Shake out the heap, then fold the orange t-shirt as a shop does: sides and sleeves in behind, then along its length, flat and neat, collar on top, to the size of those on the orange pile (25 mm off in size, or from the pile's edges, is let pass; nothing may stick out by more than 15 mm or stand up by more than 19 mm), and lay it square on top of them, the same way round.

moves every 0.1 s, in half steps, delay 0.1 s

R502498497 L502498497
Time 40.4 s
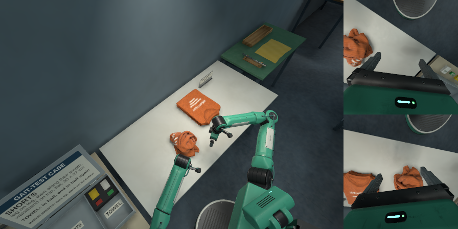C555 R561794397499600500457500410110e650762417 L504788333500600500457500410110e472747247

B501496495
B503487482
B506474467
R505502507 L505500507 B509463453
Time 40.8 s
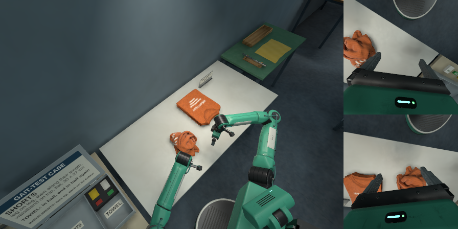C555 R570794404500600501452500412110e660762420 L509788343501600500452501412110e473747260

B510454441
B510450435
B510450435
B510454440
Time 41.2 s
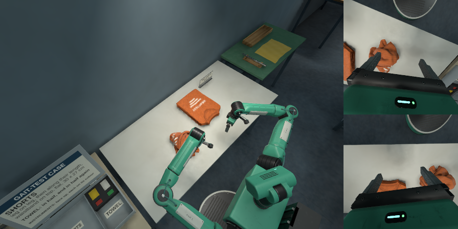C555 R605795431499600500436499423110e695762428 L534789382500600499436499423110e482747306

B509460448
B506470461
B504482476
hold
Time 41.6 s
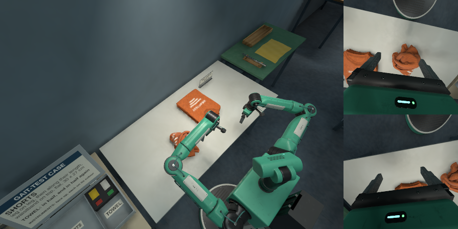C555 R630794443499600500427499431110e719762429 L553788403500600499427499431110e492747334

hold
hold
hold
hold
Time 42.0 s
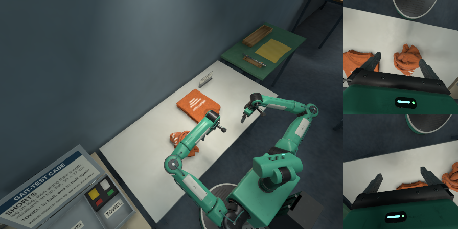C555 R629794442499600501427500431110e719762429 L552788403501600499427500431110e492747335

hold
hold
hold
E505501
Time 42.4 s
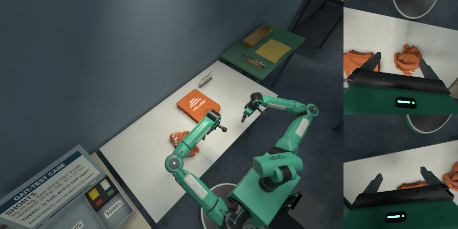C555 R629794442499600500427500432110e719762429 L552788403500600499427500431110e492747335

E526503
E557506
E588509
E605511
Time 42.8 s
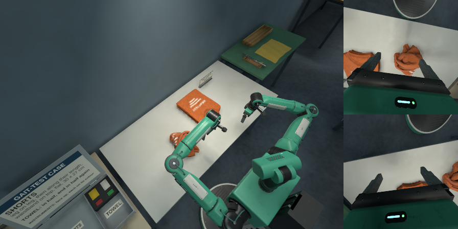C555 R629794442499600500427500431110e719762429 L552788403500600499427500431110e492747335

E604511
E582508
hold
hold
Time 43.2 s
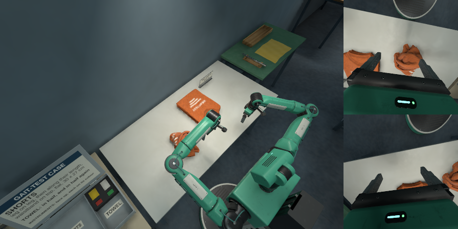C555 R629794442499600500427500431110e719762429 L552788403500600499427500431110e492747335

hold
hold
hold
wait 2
R497498497500502500460 L498500496500500500460
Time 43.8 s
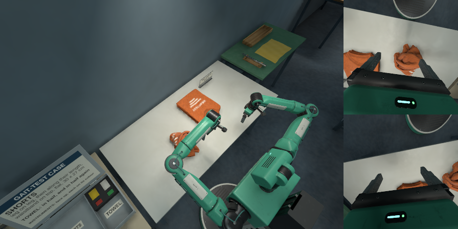C555 R629794442499600500427500431110e719762429 L552788403500600499427500431110e492747335

R493498499500504500460 L496500493500498500460
R486500498499506499460 L493502490500498500462
R480500498499510499500e479484513 L487506488500498500500
R472502498499514499500 L484508485500496500500
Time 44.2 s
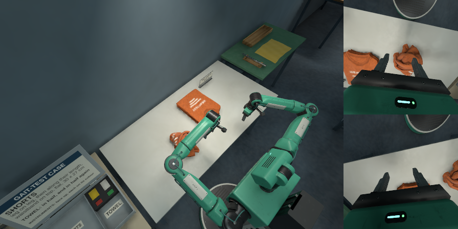C555 R627794442500600499425500434060e716759431 L551789402500600499428500431060e491748333

R465502500497516500500 L481510482500494500500
R459502500497518500500 L478512479500494500500
R456504497499520499500 L475512477501494501500
R452506499497522497500 L474514475501492501500
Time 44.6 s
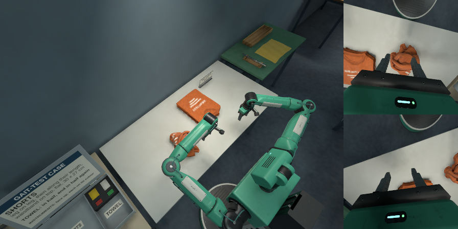C555 R619795443500600497417499445060e709752435 L547792398500600499431500428060e486749329

R449508499496524499500 L472518474500492500500
R443510499496528499500 L470520474500492500500
R439510498496528499500 L471520473500492500500
R438512496496530499500e438464519 L471522473500490500500
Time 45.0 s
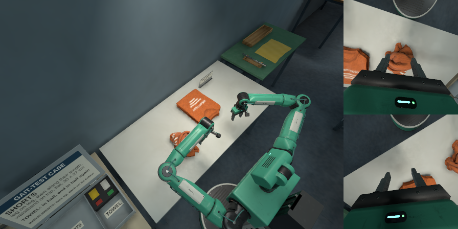C555 R607798443502600494407499462060e697745440 L540796393500600500436500424060e481752323

R436514495496532499500e437466517 L471524473500490500500
R435514493496532499500e434472518 L474526472500490500500
R436516492496532499500e433478516 L474528472500490500500
R436518492496532499500e432482513 L474528475500490500500
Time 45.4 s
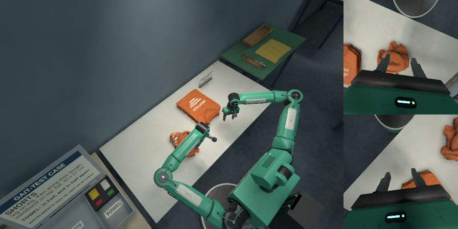C555 R592801442501599489401500486060e683738443 L534802388500600499442500419060e476755316

R435518491494534500500 L477528475500488500500
R432518491493534502500 L478530477501488501500
R433520489493532504500 L478530477501488501500
R435524488493532504500 L480530478500486500500
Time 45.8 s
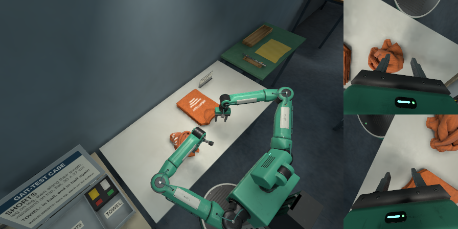C555 R577806441498599484401500512060e669736446 L529809383500600500449500414060e472759310

R436524486493532504500e444500507 L482532478501486499500
R437526488493532504500e446500504 L484532479501488499500
R439526486493532504500 L484532479500488500500
R443528485493530504500 L488532481500488500500
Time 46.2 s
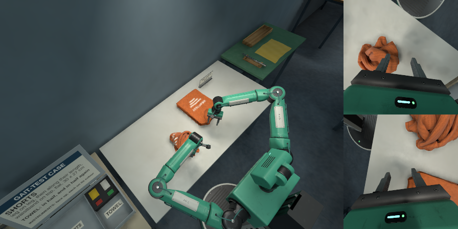C555 R563812439491597479407499536060e657737447 L525817379500600500458500409060e470764304

R446528487495528506500 L490530482500488500500
R449526487495526506500 L491528483500490500500
R452526487494526503500 L492528485500490500500e494512486
R457524487494524503500 L494526486500490500500e497510492
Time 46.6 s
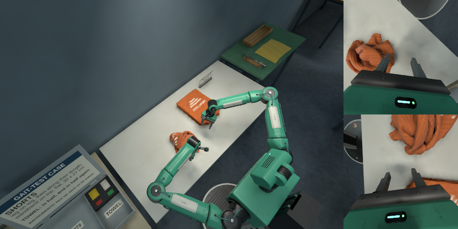C555 R550818436483596477417498555060e648739448 L522824375500600500466500406060e468767300

R461522488496520504500 L495524487500492500500e497510492
R466520490496518504500 L497522489500492500500
R471518490497516503500 L497518492500494500500
R476514491497514503500 L497514494500494500500
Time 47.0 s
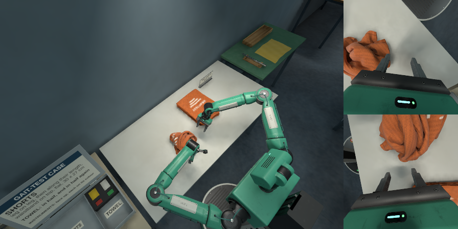C555 R542824434478595477426499568060e642741448 L521829373500600500473500404060e467769298

R481512493499512501500 L500512494
R489506495499508501500 L501508496500498500500
R494502495499504501500e487500499 L501504496
R497500497 L500500497501498501500
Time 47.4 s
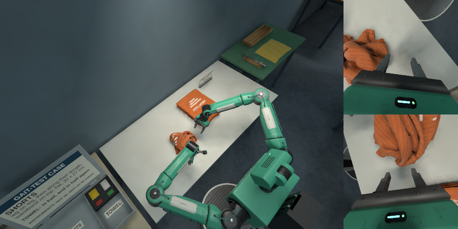C555 R538826433475594477432500573060e639741448 L521832372500600500475500403060e467770298

hold
L501498499500500500500
hold
hold
hold
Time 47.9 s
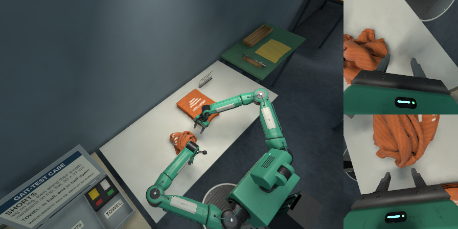C555 R538826433475594477432500573060e639741448 L521832372500600500476500403060e467770298

R503498497
R504496496 L503496497
hold
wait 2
R500504497500500500495
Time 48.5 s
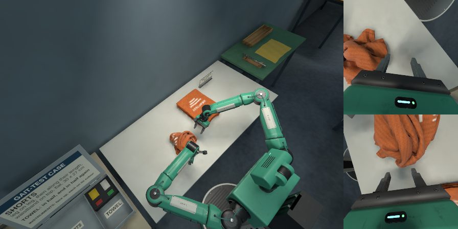C555 R538826433475594477432500573060e639741448 L521832372500600500476500403060e467770298

R498512496
R496524496
R493532493
R491540489
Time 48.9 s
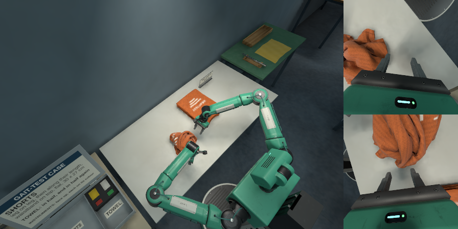C555 R537830432475594477432500573055e637744448 L521832372500600500476500403060e467770298

R491544489
R491546489
R491546489
R493542490e467520497
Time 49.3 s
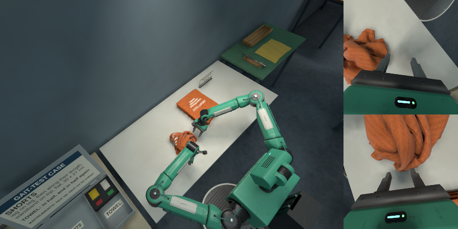C555 R535840430475594477432500573055e632749449 L521832372500600500476500403060e467770298

R493536493e473516497
R493524493e480514498
R497516494e486518500
hold
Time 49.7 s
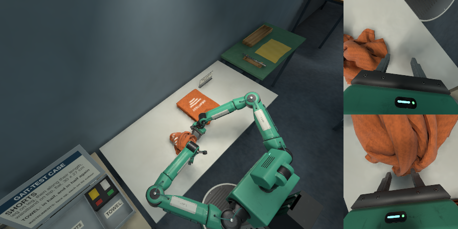C555 R533848429475594477432500573055e628751448 L521832372500600500476500403060e467770298

R501500499
hold
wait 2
R501498499501500499485
hold
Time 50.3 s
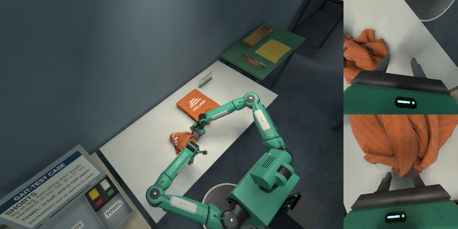C555 R533848429475594477432500573055e628751448 L521832372500600500476500403060e467770298

R501498499500500500500
hold
R501498499500500500485
hold
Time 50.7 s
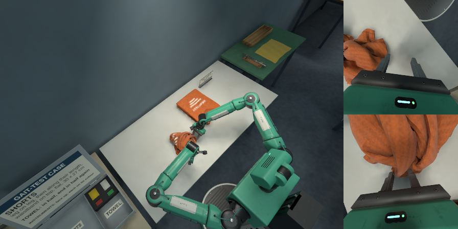C555 R533848429475594477432500573030e628751448 L521832372500600500476500403060e467770298

hold
hold
R501498499500500500490
R501498499500500500490
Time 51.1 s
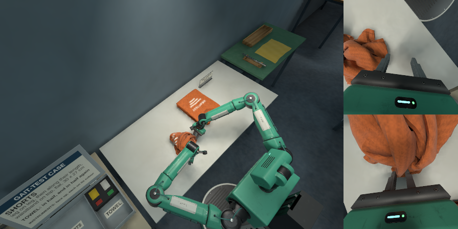C555 R533848429475594477432500573015e628751448 L521832372500600500476500403060e467770298

R501498499500500500495
hold
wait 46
R501498499500500500495
R501498499500500500495
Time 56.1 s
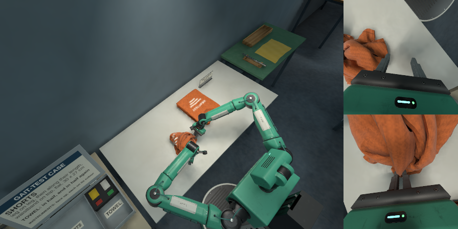C555 R533848429475594477432500573010e628751448 L521832372500600500476500403060e467770298

R501498499500500500495
hold
hold
hold
R501498499500500500490
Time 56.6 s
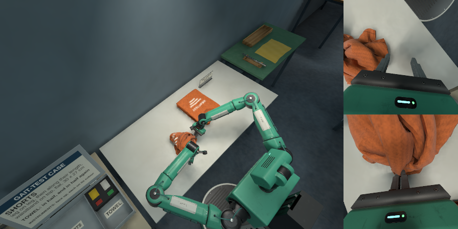C555 R533848429475594477432500573004e628751448 L521832372500600500476500403060e467770298

hold
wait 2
R501492499
R503482500
R504468504
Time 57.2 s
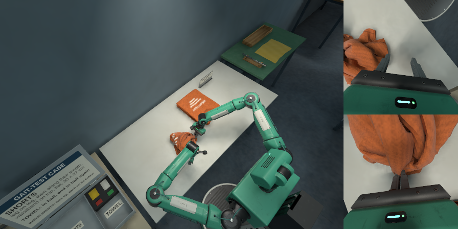C555 R533847429476594477432500573004e628751448 L521832372500600500476500403060e467770298

R506458505
R509452508
R512444511
R516442515501500499500
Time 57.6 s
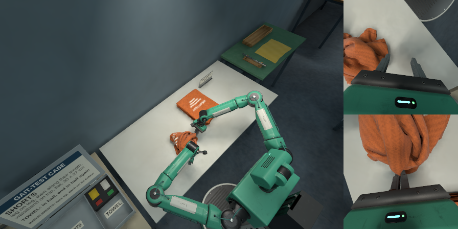C555 R535837431475594477432500573004e633746448 L521832372500600500476500403060e467770298

R519442521504500496500e517468494
R523448522505500494500
R526450525505500494500
R525458523504500496500
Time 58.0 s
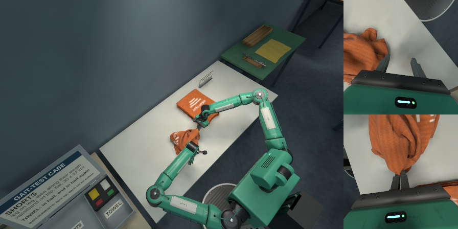C555 R540825436479596480432500573004e639739447 L521832372500600500476500403060e467770298

R523464522504500496500
R517476516
R512484511501500499500
R507490504
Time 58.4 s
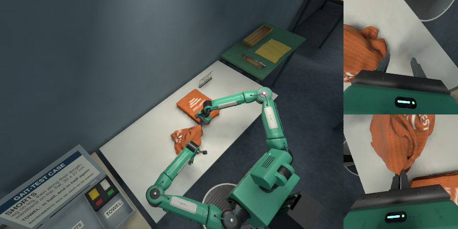C555 R543819441481596482432500573004e643737447 L521832372500600500476500403060e467770298

hold
hold
hold
hold
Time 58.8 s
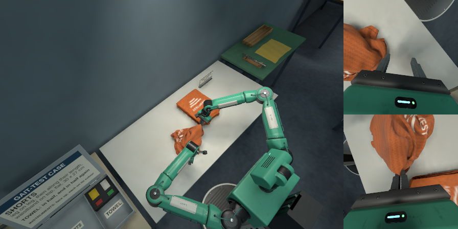C555 R544819441481596482432500573004e643737447 L521832372500600500476500403060e467770298

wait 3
L507498504500502500492
L514500511500506500500
L523500519500510500500
L529502527500514500500
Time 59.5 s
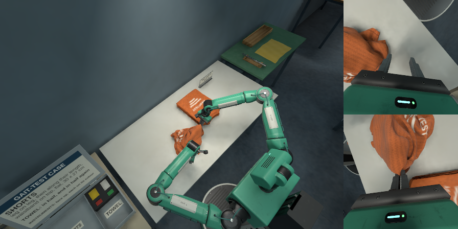C555 R544819441481596482432500573004e643737447 L524832375500600500471500404052e468770302

L536504534500518500500
L542508540501520501500
L542512540501522501500
L539518540500526500500
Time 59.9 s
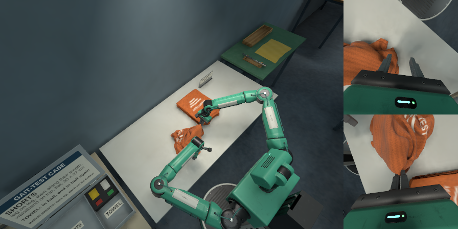C555 R544819441481596482432500573004e643737447 L532834383500600500457500410052e473772314

L535520539500526500500
R500498497 L532524536500526500500
L525534535501520499500
L518544533503514500500
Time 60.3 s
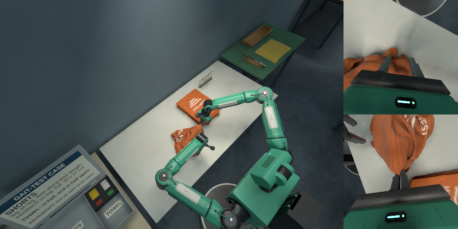C555 R544819441481596482432500573004e643737447 L539840392500600500441500419052e479776323

L509550525501508501500
L503548517500506500500
L502542510
L499536504
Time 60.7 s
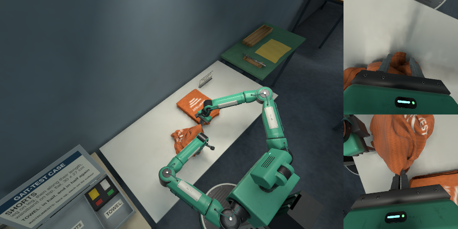C555 R544819441481596482432500573004e643737447 L540851397500600499437499422052e482782327

L497526500
L499516499
hold
hold
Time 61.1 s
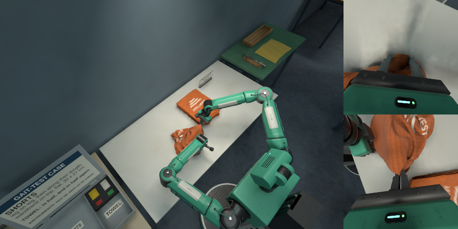C555 R544819441481596482432500573004e643737447 L540855397500600500437500422052e483784327

hold
L500500497
L500502497
L500502497
L500502497
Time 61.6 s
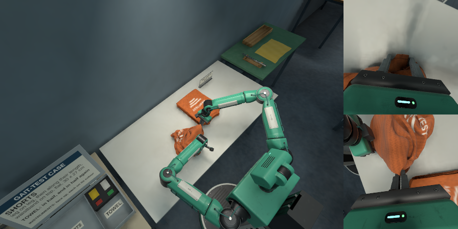C555 R544819441481596482432500573004e643737447 L540856397500600500437500422052e483784327

L500502497501502501490
L501502499501502501490
L501502499500500500490
L500504497500498500497
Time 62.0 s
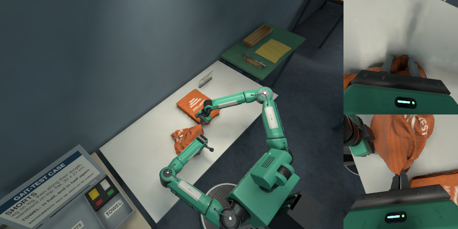C555 R544819441481596482432500573004e643737447 L540857397500600500437500423041e483785328

L500504497
hold
L500504497499500499490
L500504497499500499490
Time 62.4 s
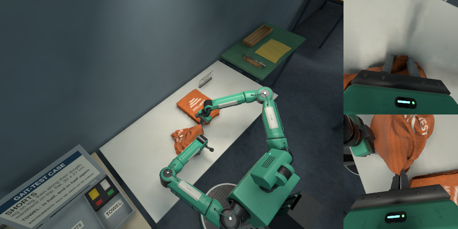C555 R544819441481596482432500573004e643737447 L540857397500600500437500422029e483785327

L500502497500500500497
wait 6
L500504497
hold
L500502497
hold
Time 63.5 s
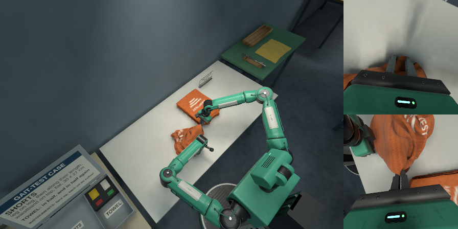C555 R544819441481596482432500573004e643737447 L540857398500600500437500422026e483785327

hold
hold
hold
hold
hold
L500504497
hold
L500502497
hold
hold
hold
hold
hold
L500504497
hold
L500502497
hold
hold
hold
hold
hold
L500504497
hold
L500502497
hold
hold
hold
hold
hold
L500504497
hold
L500502497
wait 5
L500504497500500500490
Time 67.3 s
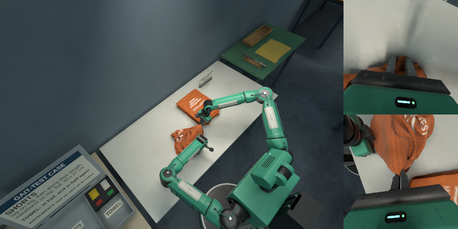C555 R544819441481596482432500573004e643737447 L540857398500600500437500422026e483785327

L500504497500500500490
L500502497500500500490
hold
hold
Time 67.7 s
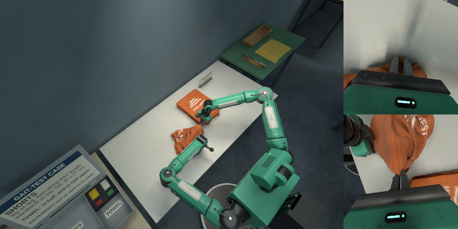C555 R544819441481596482432500573004e643737447 L540857398500600501437500422014e483785327

hold
L498504496500500500493
L498502496500500500493
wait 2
L501504496
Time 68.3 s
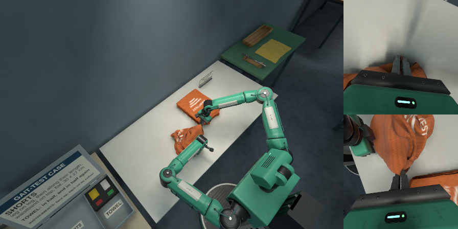C555 R544819441481596482432500573004e643737447 L540857398500600501437500422006e483785327

L501504496497500500490
L500502497
hold
hold
hold
